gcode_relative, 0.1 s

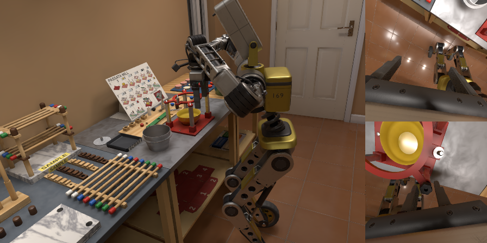R 286 -208 188, 0 0 -100, 17 -99 0, 36. L 239 299 326, 0 0 -100, -8 -100 0, 110. Base. Camera 81 1287 709, 21 -88 -43, -98 -19 -10

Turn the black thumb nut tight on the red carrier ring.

T1 G91 G1 X-0.1 Y0.3 Z0.4 A0.0 B0.0 C12.4 S35.9
